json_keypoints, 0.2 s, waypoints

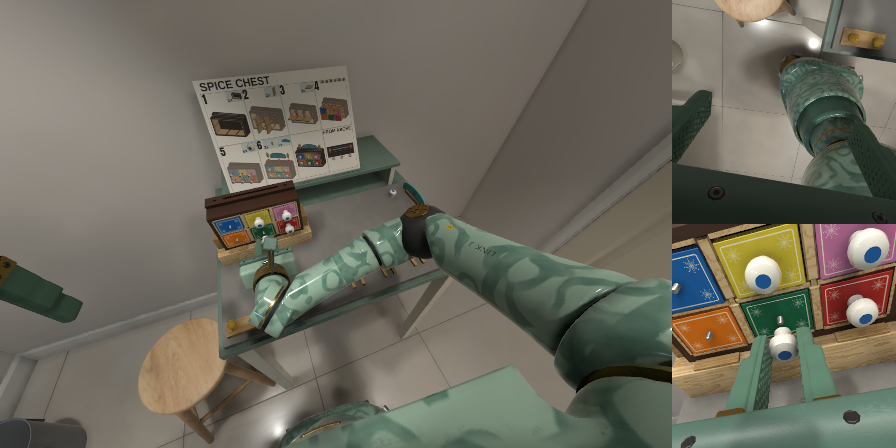R 524 55 898, 95 8 -29, 8 -100 0, 21. L 307 275 1125, 0 0 -100, 0 -100 0, 110. Base. Head -16 48. Camera 152 -21 1346, 64 -18 -74, -27 -96 0
{"right": {"points": [409.3, 46.1, 933.4, 522.1, 75.8, 898.4, 525.4, 34.5, 898.5]}, "left": {"points": [307.0, 274.9, 1245.3, 307.1, 209.7, 1125.4, 306.8, 339.7, 1125.2]}, "base": [0.0, 0.0, 0.000], "head": [-0.274, 0.840]}

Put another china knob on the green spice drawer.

{"right": {"points": [414.4, 48.1, 933.9, 528.0, 67.0, 898.9, 529.6, 47.1, 898.9]}, "base": [0.0, 0.1, 0.000], "head": [-0.271, 0.840]}
